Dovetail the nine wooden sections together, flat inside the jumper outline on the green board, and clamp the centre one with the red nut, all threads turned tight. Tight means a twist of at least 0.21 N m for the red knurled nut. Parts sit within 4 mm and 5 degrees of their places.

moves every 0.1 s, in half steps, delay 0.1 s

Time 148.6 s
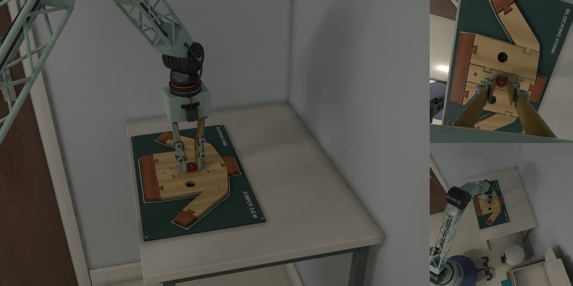C532 R475714566500600500597500526032e432545495

R500498500500558500500
R500498500500540500510
R502498499500524500509
R502498499500510500500
hold
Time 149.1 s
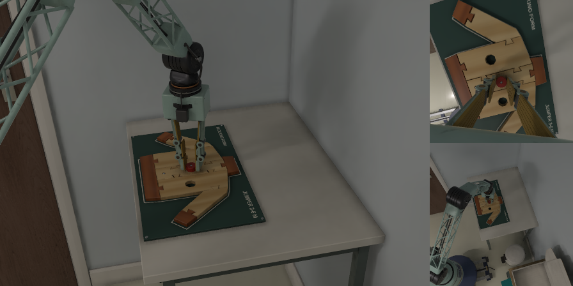C532 R475714566500600500598500478041e432545495

hold
hold
hold
R498500501500468500500
R498500501500434500500
R500500500500420500500
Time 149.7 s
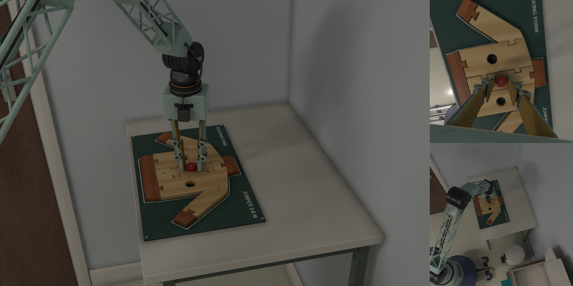C532 R475714566500600500600500495041e432545495

R502500499500420500500
R500500500500422500500
R500500500500422500500
R500500500500422500500
R500500500500422500500
